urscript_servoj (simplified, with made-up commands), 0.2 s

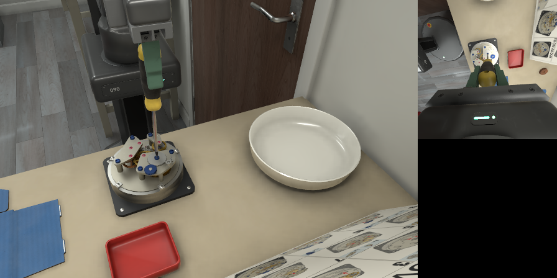R joints -4 29 73 0 78 -83, 573 -30 236, 1 0 -100, 100 -5 1, 32. Torso joints 460. Camera 975 -101 485, -68 27 -69, 36 93 1
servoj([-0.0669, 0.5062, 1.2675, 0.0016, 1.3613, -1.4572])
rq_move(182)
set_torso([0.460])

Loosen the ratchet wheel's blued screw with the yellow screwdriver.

servoj([-0.0649, 0.5023, 1.2803, -0.0007, 1.3590, -1.8947])
rq_move(254)
